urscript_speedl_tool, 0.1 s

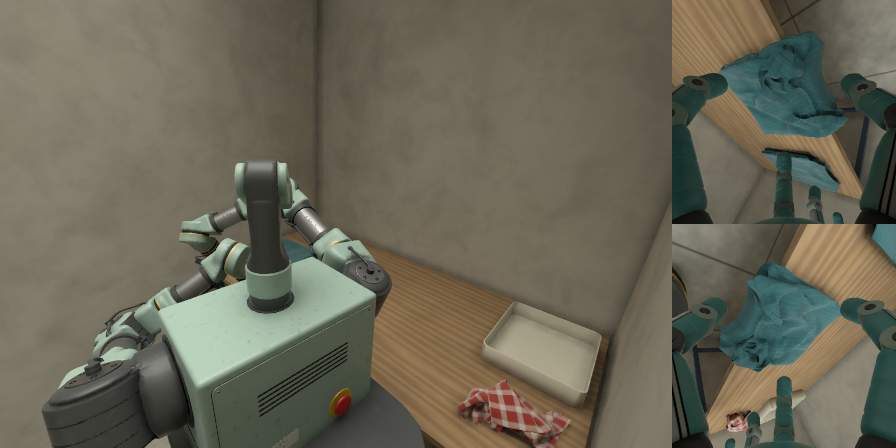R -306 551 915, 37 85 38, 59 -53 61, 110, tips 0 -63 147, 54 32 147, -54 32 147. L -159 550 771, 37 85 38, -59 53 -61, 110, tips 0 63 147, 55 -31 146, -55 -31 147. Base. Camera 1531, 1 36 93, 100 -2 0

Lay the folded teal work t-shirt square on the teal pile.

speedl(in_tool([-0.007, -0.022, 0.059, -0.33, -0.02, -0.01]), a=5) # right
rq_move(47) # right
set_thumb([0.000, 0.000, 0.000]) # right
set_index([0.000, 0.000, 0.000]) # right
set_middle([0.000, 0.000, 0.000]) # right
speedl(in_tool([0.015, 0.034, 0.064, 0.33, 0.02, -0.02]), a=5) # left
rq_move(45) # left
set_thumb([0.000, 0.014, 0.000]) # left
set_index([0.014, -0.002, 0.000]) # left
set_middle([-0.024, -0.012, 0.008]) # left
set_base([0.000, 0.000, 0.00])
